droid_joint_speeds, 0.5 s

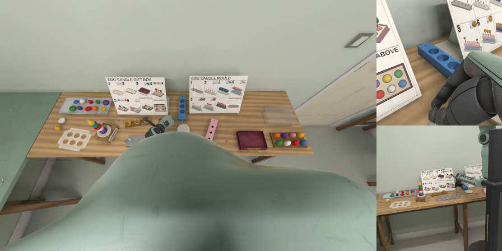R joints -20 -6 102 -40 -66 107, 576 58 879, 53 22 -82, 38 -93 0, 0, tips 19 46 149, 22 65 151, 8 53 86, -14 49 76. Torso joints 755. Base. Camera 90 -14 1714, 43 -10 -90, -23 -97 0

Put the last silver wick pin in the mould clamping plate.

[0.00, 0.00, 0.13, 0.03, -0.10, -0.09, 1.00, 0.000, 0.000, 0.000, 0.000, 0.000, 0.000, 0.000, 0.000, 0.000, 0.000, 0.000, 0.000, 0.000, 0.000, 0.000, 0.000]
